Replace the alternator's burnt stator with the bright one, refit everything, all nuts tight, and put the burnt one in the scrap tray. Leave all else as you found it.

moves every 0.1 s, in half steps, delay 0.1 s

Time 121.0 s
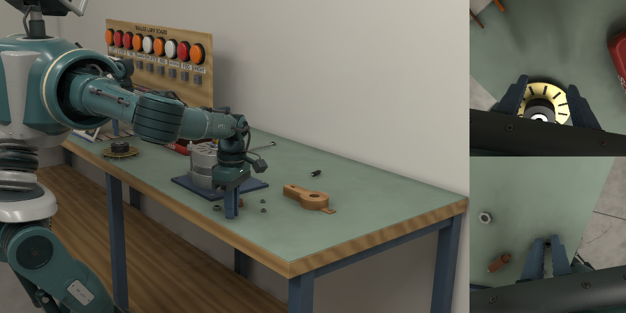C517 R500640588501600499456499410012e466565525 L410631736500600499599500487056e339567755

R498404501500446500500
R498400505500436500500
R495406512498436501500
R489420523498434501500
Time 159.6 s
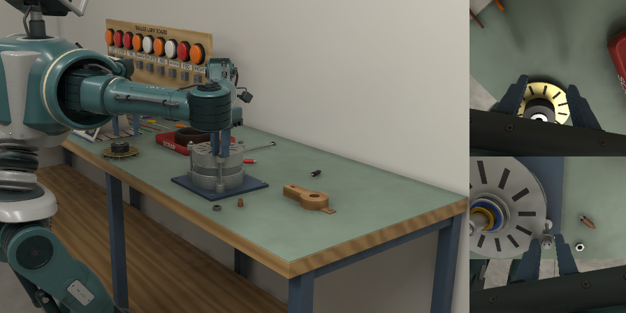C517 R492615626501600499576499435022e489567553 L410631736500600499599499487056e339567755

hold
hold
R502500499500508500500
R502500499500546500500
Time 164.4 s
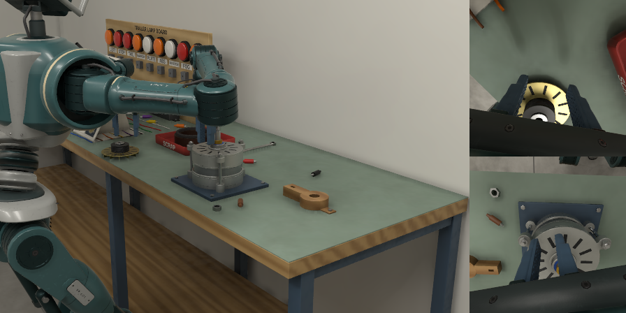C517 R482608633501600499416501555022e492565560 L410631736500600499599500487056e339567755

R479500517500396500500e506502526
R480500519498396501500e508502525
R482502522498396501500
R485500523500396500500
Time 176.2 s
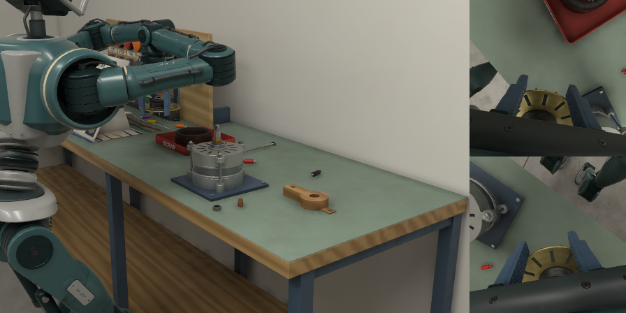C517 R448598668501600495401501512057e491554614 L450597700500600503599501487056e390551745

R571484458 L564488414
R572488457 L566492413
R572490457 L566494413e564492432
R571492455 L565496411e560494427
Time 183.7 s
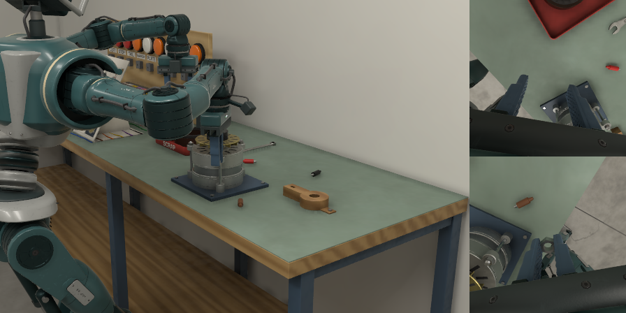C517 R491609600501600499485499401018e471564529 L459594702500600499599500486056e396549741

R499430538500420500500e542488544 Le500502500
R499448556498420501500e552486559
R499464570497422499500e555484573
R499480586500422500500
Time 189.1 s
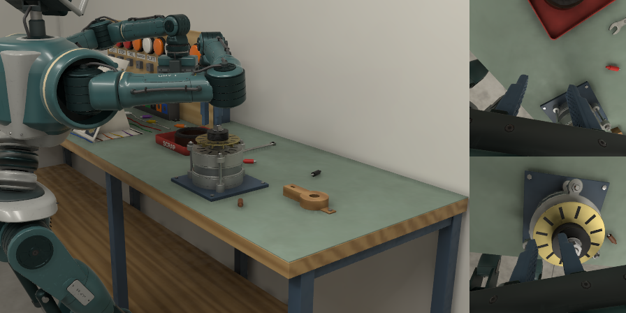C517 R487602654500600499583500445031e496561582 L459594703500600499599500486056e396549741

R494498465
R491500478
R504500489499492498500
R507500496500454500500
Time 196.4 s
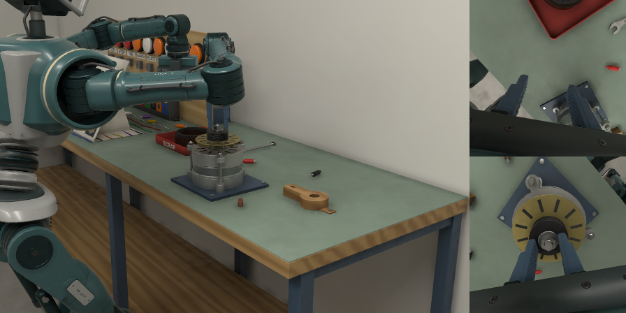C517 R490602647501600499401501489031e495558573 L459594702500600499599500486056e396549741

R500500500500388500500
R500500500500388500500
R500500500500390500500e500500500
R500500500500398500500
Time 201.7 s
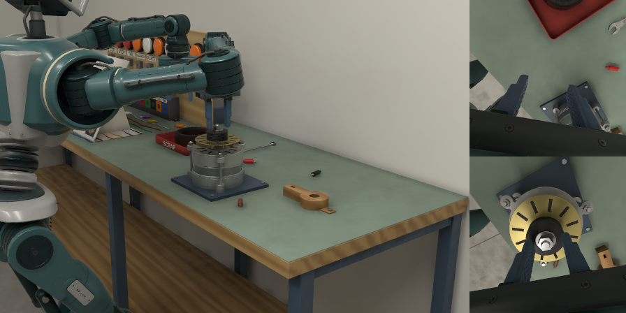C517 R491601647501600499592499540040e495552573 L459594702500600500599500486056e396549741

R490438494500482500500
R479430486498464501500
R460442469498452501500
R439460455500448500500e488482468
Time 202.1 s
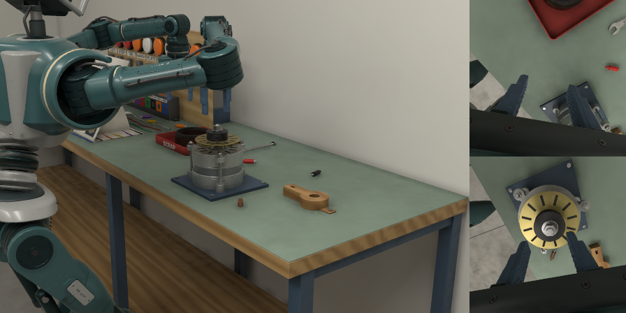C517 R488589645501600499586500552057e494548572 L459594702500600500599500486056e396549741

R428470447500446500500
R428476447498446501500
R442484456498446501500
R457490468498450501500
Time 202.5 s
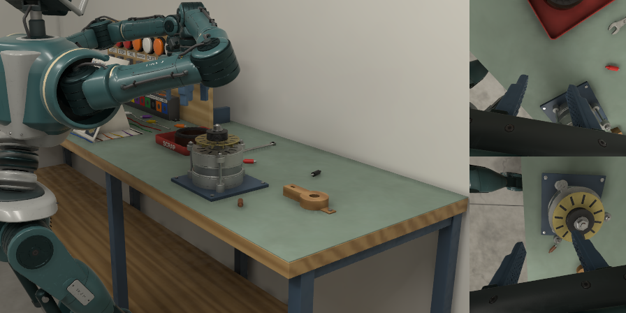C517 R474581634501600500558499581067e491546565 L459594702500600500599500486056e396549741

R478496482498470501500
R494500496498490501500
hold
hold
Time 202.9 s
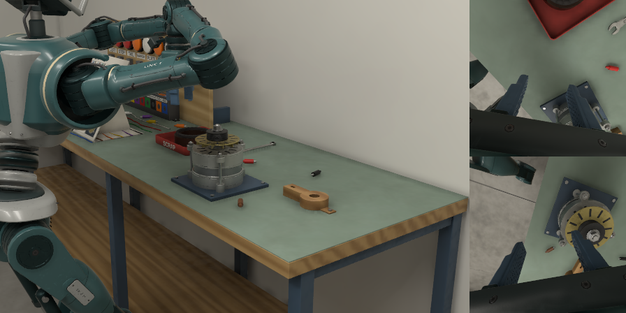C517 R468580630502600499537500593067e491546563 L459594702500600500599500486056e396549741

hold
hold
R500500500
hold
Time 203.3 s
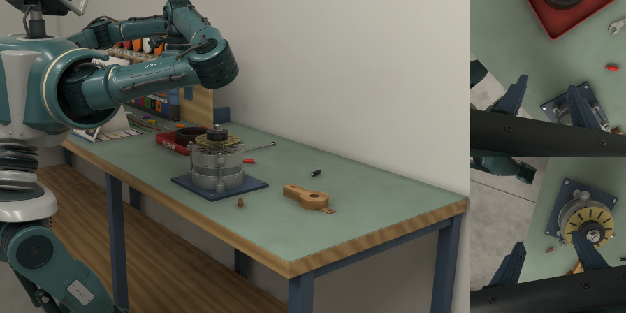C517 R468580630501600499537501593067e491546563 L459594702500600500599500486056e396549741

hold
hold
hold
hold
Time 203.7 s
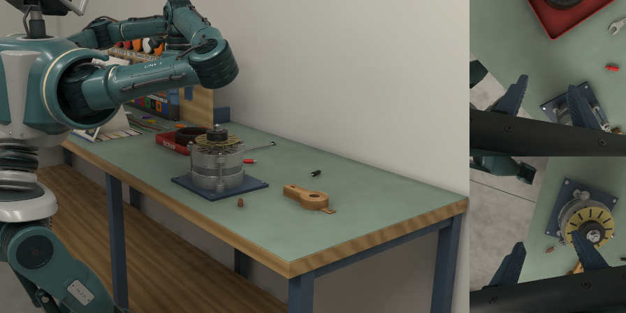C517 R468580630501600499537501593067e491546563 L459594702500600500599500486056e396549741

done
